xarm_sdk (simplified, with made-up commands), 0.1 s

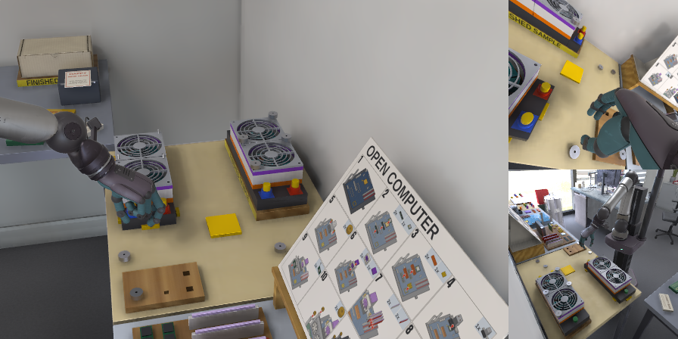R 451 -18 94, 0 0 -100, 92 -39 0, 35, tips 15 22 124, 24 72 125, 6 73 125, -10 40 66, -21 39 60. Base. Camera 245 -1001 848, 36 76 -54, 91 -41 2
arm.set_servo_cartesian([451.1, -18.4, 93.6, -180.0, -0.1, 67.0])
arm.set_gripper_position(309)
arm.move_thumb(15.2, 22.4, 124.5)
arm.move_index(23.9, 71.9, 125.5)
arm.move_middle(6.1, 72.6, 125.4)
arm.move_ring(-10.0, 40.2, 66.2)
arm.move_little(-21.4, 39.0, 59.5)
base.move(0.0, 0.0, 0.0)

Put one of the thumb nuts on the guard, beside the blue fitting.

arm.set_servo_cartesian([430.1, -80.8, 81.3, -180.0, 0.0, 62.0])
arm.set_gripper_position(304)
arm.move_thumb(15.3, 22.3, 124.7)
arm.move_index(23.9, 71.6, 125.7)
arm.move_middle(6.1, 71.8, 125.6)
arm.move_ring(-10.0, 40.2, 65.4)
arm.move_little(-21.0, 38.7, 59.2)
base.move(0.2, 0.1, 0.0)
